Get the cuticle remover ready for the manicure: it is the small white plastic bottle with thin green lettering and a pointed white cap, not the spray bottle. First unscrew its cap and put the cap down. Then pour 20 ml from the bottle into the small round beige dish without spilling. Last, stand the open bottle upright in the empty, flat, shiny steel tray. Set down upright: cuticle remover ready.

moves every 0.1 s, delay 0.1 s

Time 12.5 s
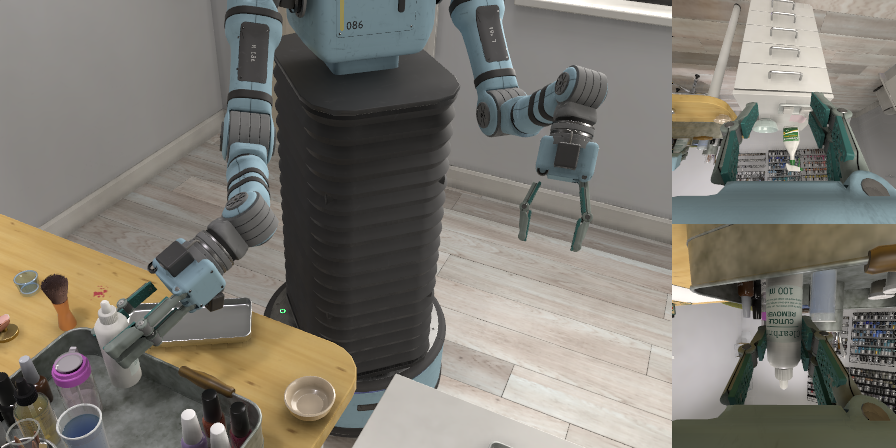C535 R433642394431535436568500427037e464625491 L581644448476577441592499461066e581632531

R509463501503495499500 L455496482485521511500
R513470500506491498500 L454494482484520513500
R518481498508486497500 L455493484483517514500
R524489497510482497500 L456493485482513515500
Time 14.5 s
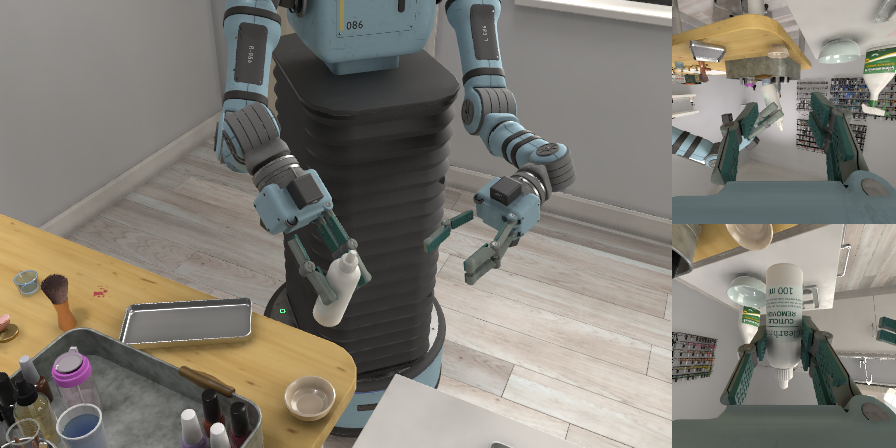C535 R505631407554560442571505571037e462626492 L544641432427526437565500424066e573630527

R543499523495476488500
R541498523495478487500
R537498522496481487500
R529497518496485488500
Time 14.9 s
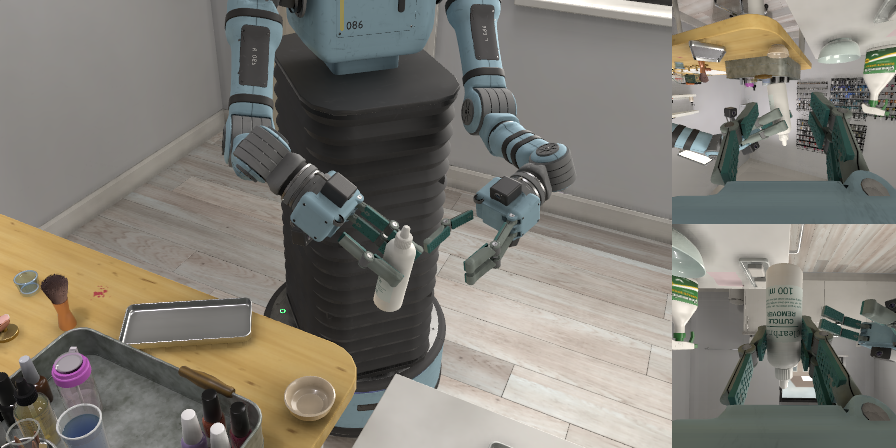C535 R524631417580545461544501590037e464628493 L544641432427526437565500424066e573630527

R520498513497489491500
R513499509499493495500
R506499504500497498500
hold
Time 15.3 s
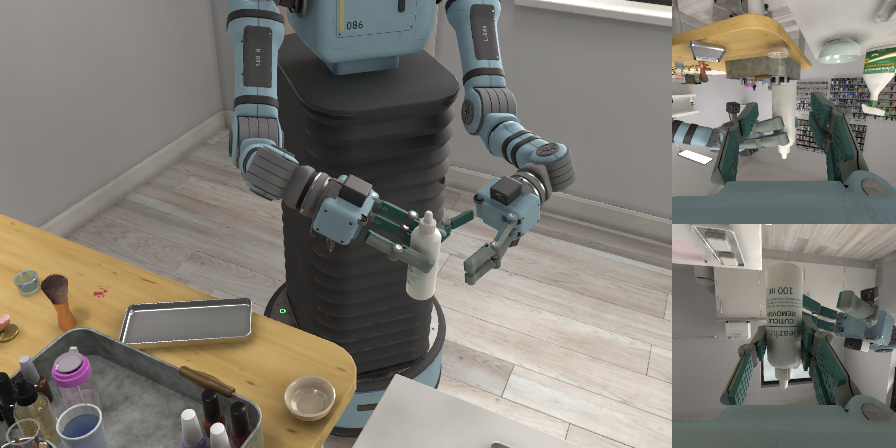C535 R532631422589535471530500595037e467629494 L544641432427526437565500424066e573630527

hold
L498501499
L496501497
L492502493
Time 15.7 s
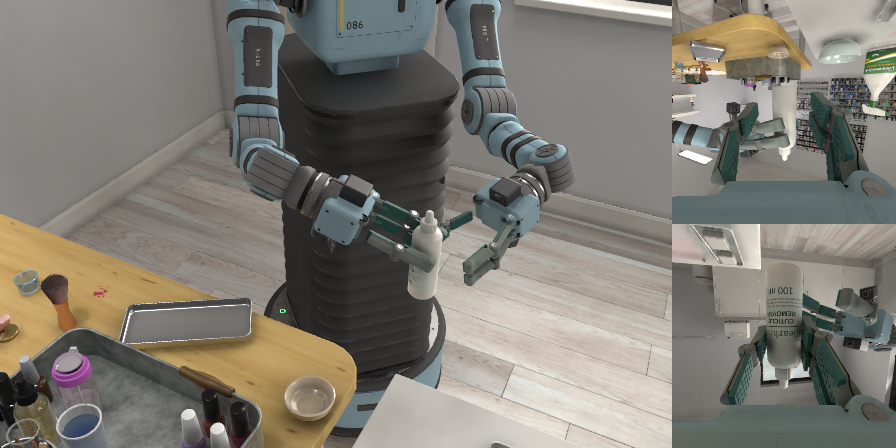C535 R532631422589534472530500595037e467629494 L543641432427525437565500424066e572630527

L488504490
L485505487
L482505485
L484505487
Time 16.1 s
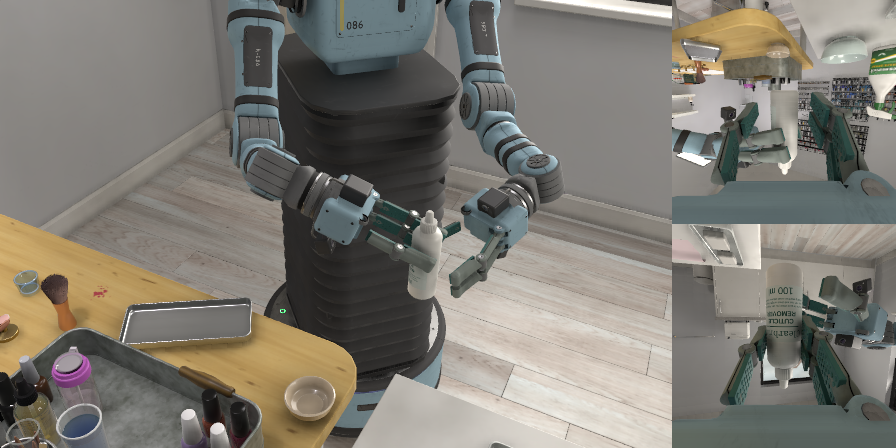C535 R532631422589534471530500595037e467629494 L538643427426525437565500424066e571626523

L487505489
L491504492
L495502495
L498500498
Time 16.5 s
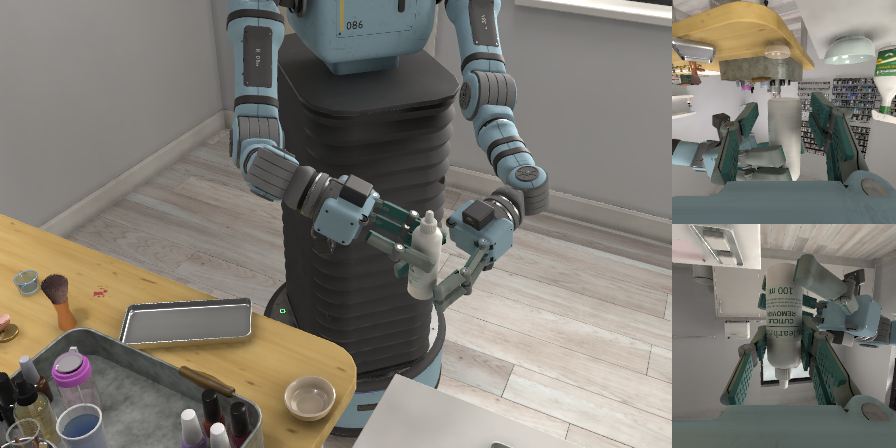C535 R532631422589534472530500595037e467629494 L532645423426525437565500424066e569618518

hold
L500500500
L500500500500500499461
hold
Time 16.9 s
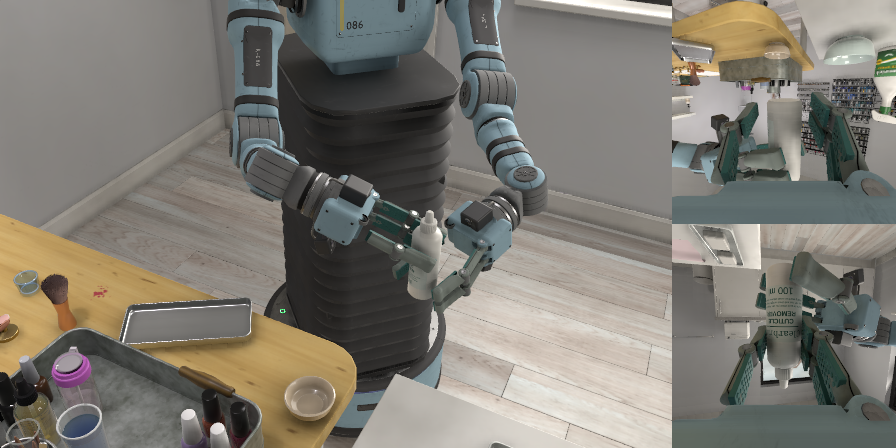C535 R532631422589534472530500595037e467629494 L532645422427526437565500424066e569617517

hold
hold
hold
L500500501
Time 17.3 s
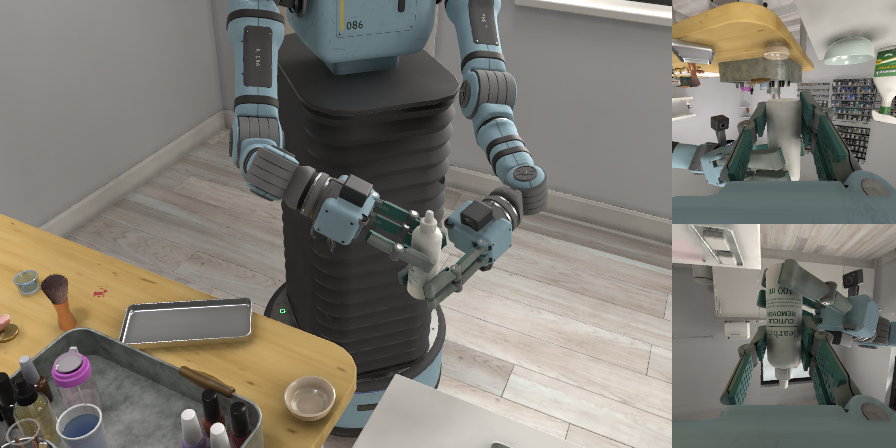C535 R532631422589534472530500595037e467629494 L532645422427526437565500424039e569617517

hold
hold
R500500500499500500518
hold
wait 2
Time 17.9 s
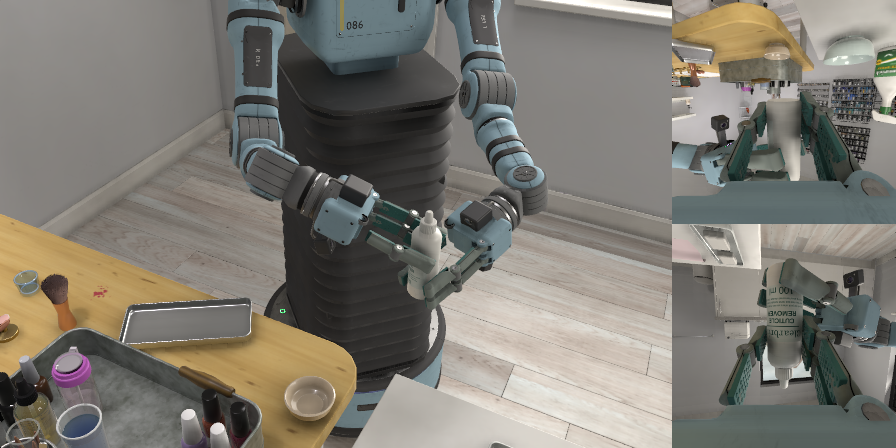C535 R532631422589534471530500595047e467629494 L532645422427526437565500424038e569618517

hold
hold
R498498501500500500506
R495497503
R489493505
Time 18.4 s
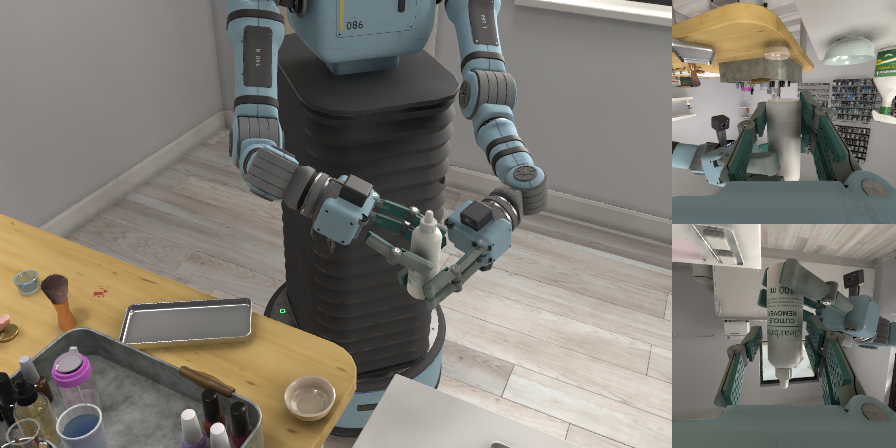C535 R531630422589534471530500595056e467629494 L532645422427526437565500424038e569618517

R481489506
R477486508503500499482
R477486511507501499500
R483488512514502499500 L503500502500499499500
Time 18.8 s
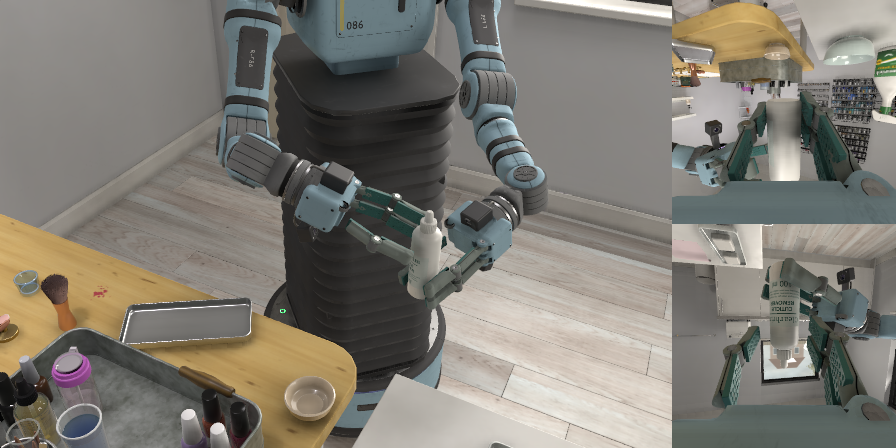C535 R524626425589535471531499595058e460630495 L532645422427526437565500424038e569618517

R494492512522503498500 L508500506501498497500
R503496512529505498500 L513501510501496496500
R509499511534507499500 L517501513501495494500
R511500510536510499500 L520501515501494493500
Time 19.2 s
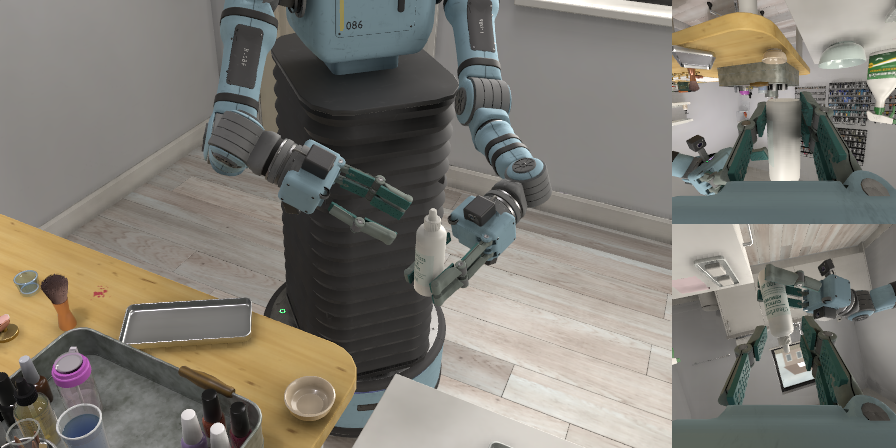C535 R520623430589541478536469588043e457628494 L535645425430530435568498426038e567624522

R511500509536511500500 L521502516501494493500
R510499507536512501500 L521502517501494492500
R510499505536514502500 L521502516502494492500
R510498504536516502500 L522502516502494492500
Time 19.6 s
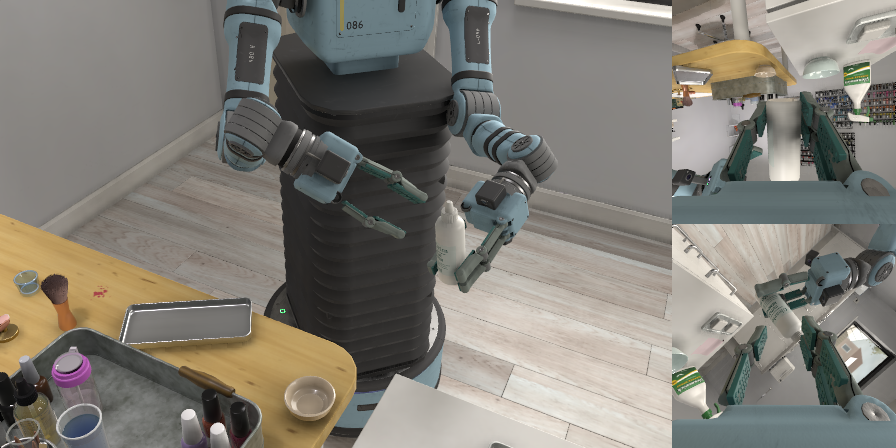C535 R525623434586550488548430552043e463625490 L545646432441539429574491433038e566633530

R510497503534516503500 L522502516502494492500
R510497501534517504500 L522502516502494492500
R511496501533518504500 L521502515502494492500
R512495501531519505500 L521502516502494492500
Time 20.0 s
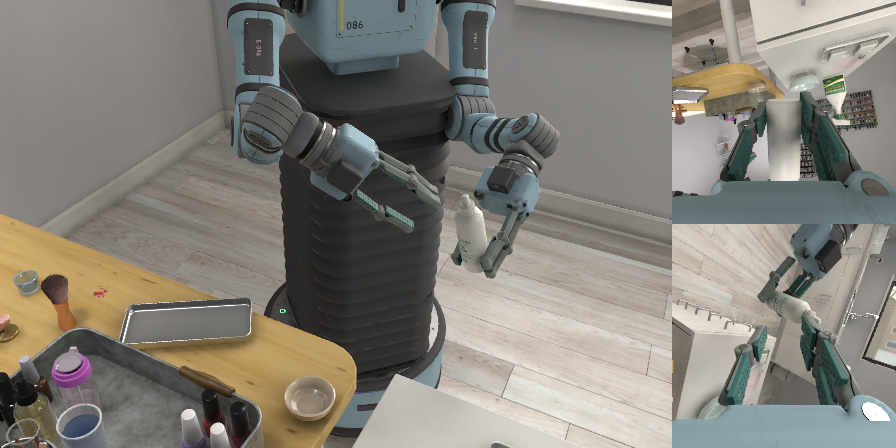C535 R529622435581558497558419495043e470619487 L555646439454548425579483441038e566639537

R511495501531521506500 L522502516502494491500
R512494501531521507500 L521502515501494492500
R513493501531522507500 L519502513501495493500
R513493501529523508500 L514502510502496494500
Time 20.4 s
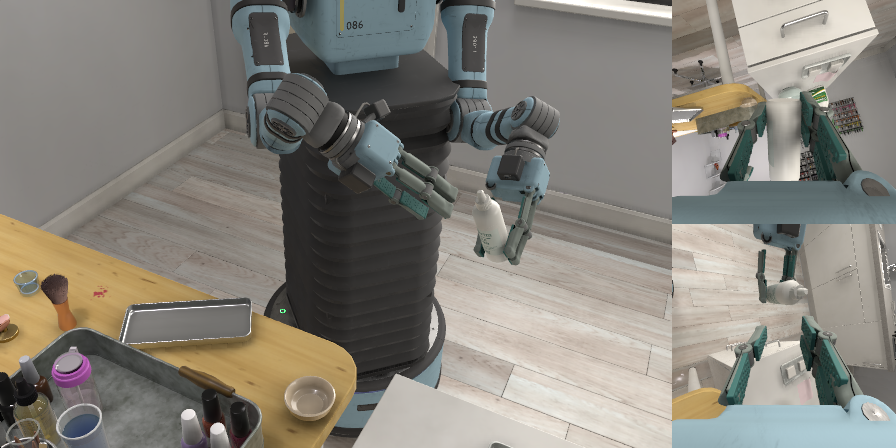C535 R535620435575566504555440442043e478612483 L564647446468554422581474448038e566642542

R513493501529524509500 L509501507502497496500
R514493503527524510500 L505500504
R514493504526524511500
R513493504525525511500 L500500500
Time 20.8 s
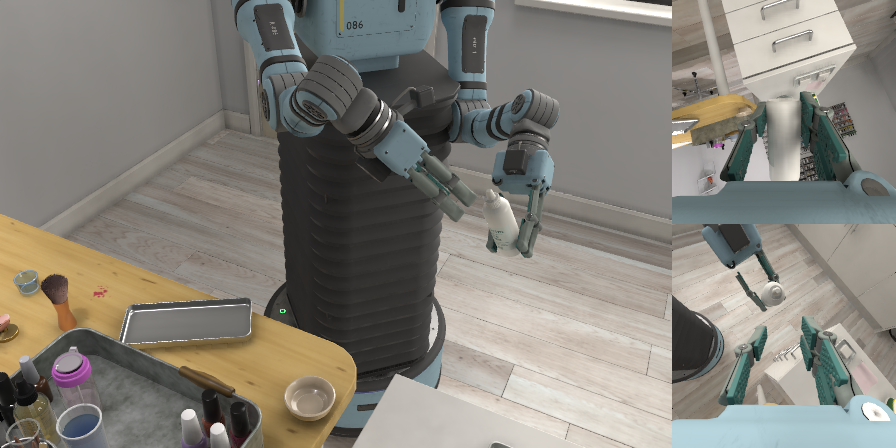C535 R541617436568573509533482407043e486603481 L569647450474557422582471451038e567643544

R513492505525527513500
R513492507523527514500
R513492509521528515500
R511493509519527515500
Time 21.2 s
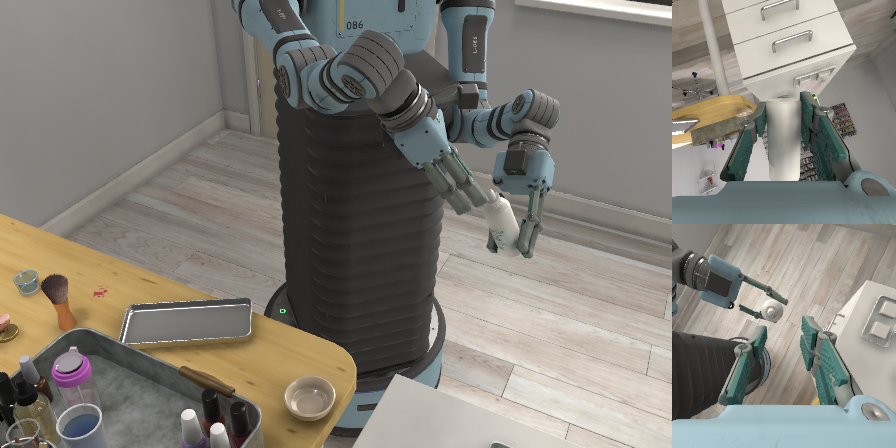C535 R546614438557581514494521402043e493592481 L569647449474558422582471451038e567643544

R509494508516524514500
R507495506512519511500
R505496504508512507500
R502498502504506503500
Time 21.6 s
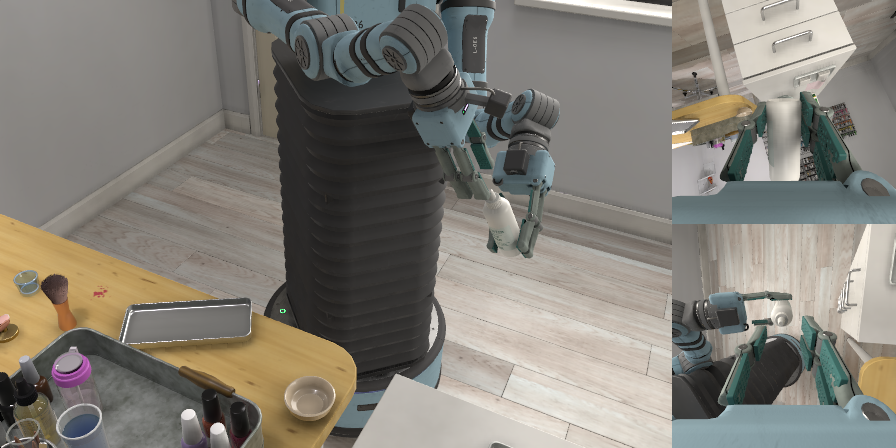C535 R551612442545588517455539420043e499581483 L569647450474557422582471451038e567643544

hold
hold
R501501500500500500500
R502504501
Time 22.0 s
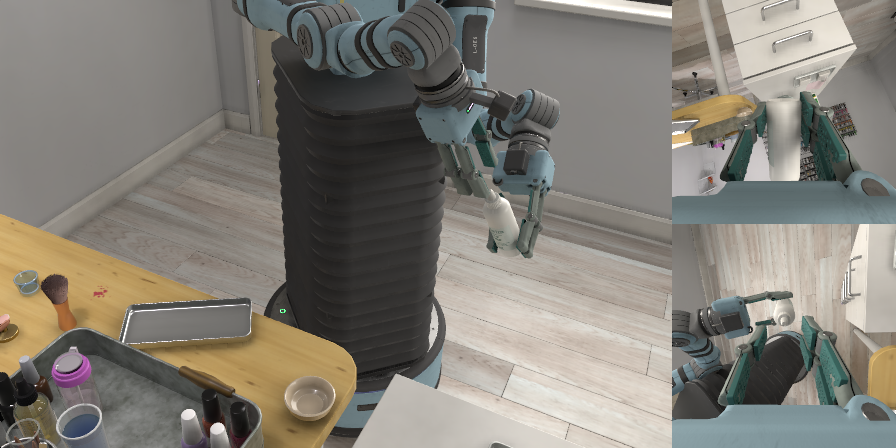C535 R551612442543588518450540424043e500579483 L569647449474558422582471451038e567643544

R504507502
R506511503
R508514503
R508517504
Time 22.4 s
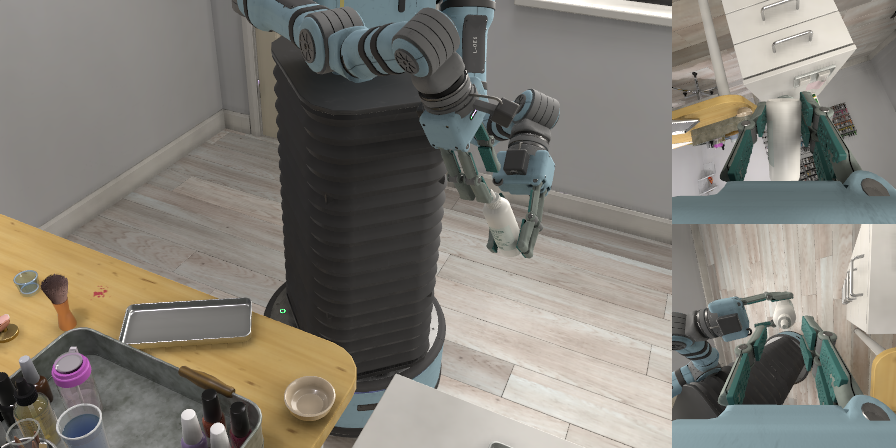C535 R553615443543588518449540424043e501581483 L569647450474558422582471451038e567643544

R507515504
R507513503
R505509502
R502505501
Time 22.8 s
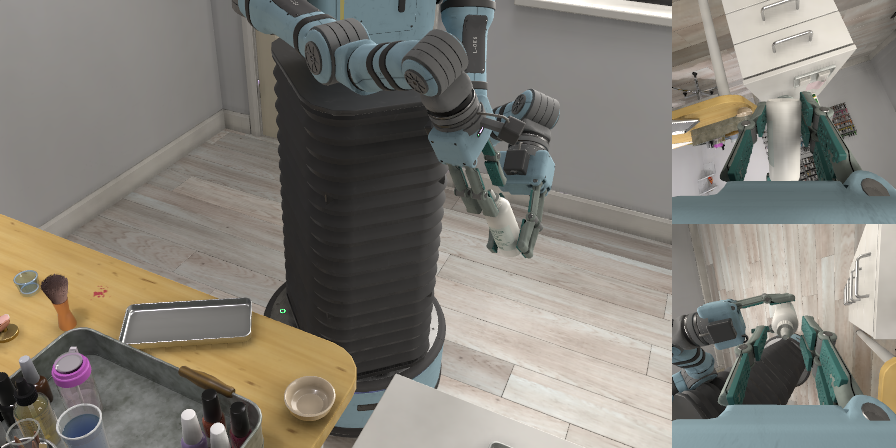C535 R556622445543588518450540424043e502585485 L569647449474558422582471451038e567643544

hold
R500500500
R500500500500500500466
hold
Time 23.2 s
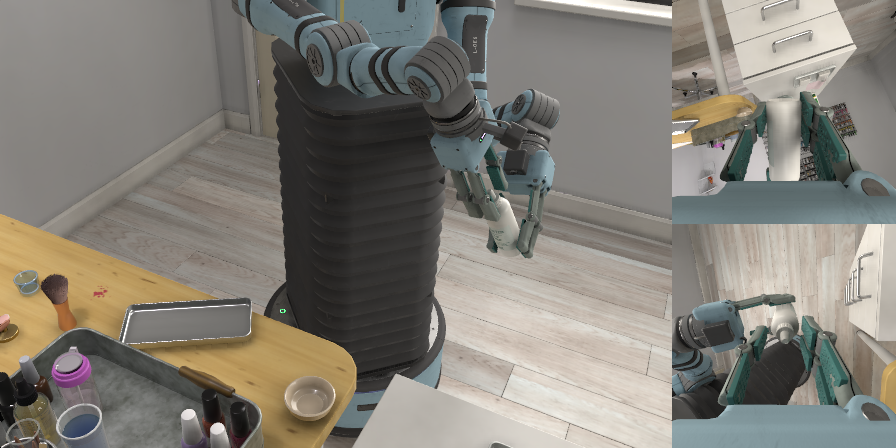C535 R557623445543588518450540424043e503586485 L569647449474558422582471451038e567643544

hold
hold
hold
hold
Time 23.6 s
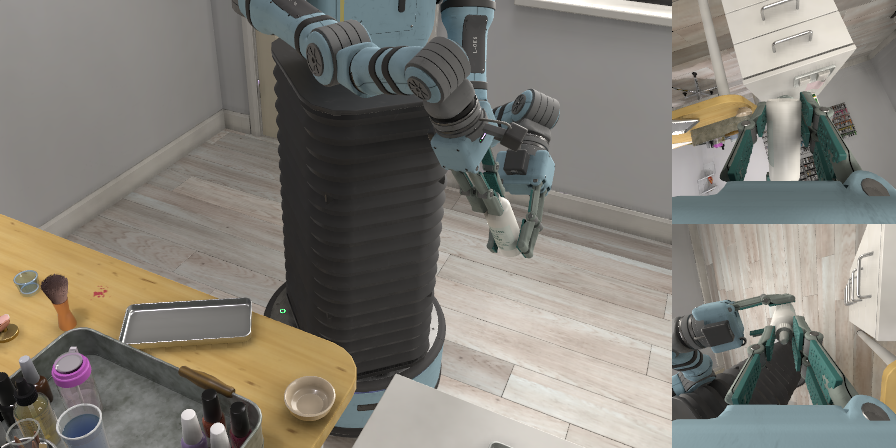C535 R557623445543588518449540424022e503586485 L569647449474557422582471451038e567643544

hold
hold
R500499500497495499500
R500499500494488498500 L500500501501502500500
R500499500489478496500 L499500501502504500500
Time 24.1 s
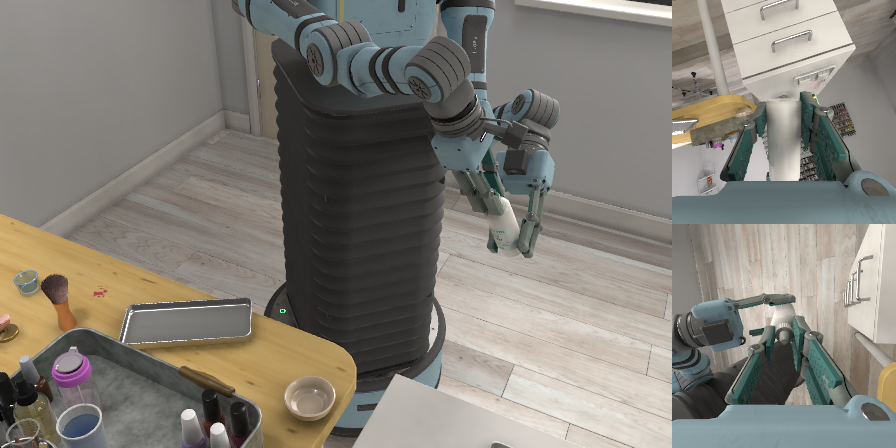C535 R557623445543588518454539420021e503586485 L569647449474557422582470451038e567643544

R500499500484468493500 L499500500503505501500
R500499500480459491500 L500500500503507501500
R500499500477454491500 L500500501504507501500
R500499500477453491500 L500500500504507501500
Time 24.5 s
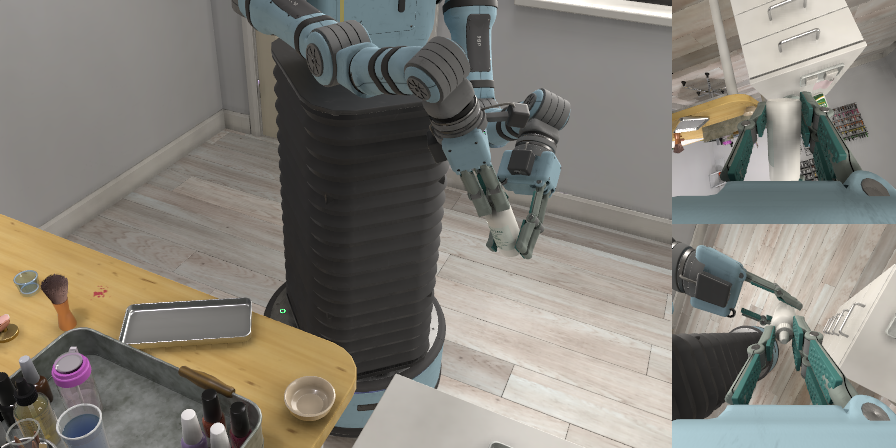C535 R557623445543588518505518402021e503586485 L569647449467560427578474443038e571642542

R500499501477453490500 L500500500504507501500
R501499501477452490500 L500500500504506501500
R500499501477451490500 L500500500504506501500
R500498500477453490500 L500500500504506501500
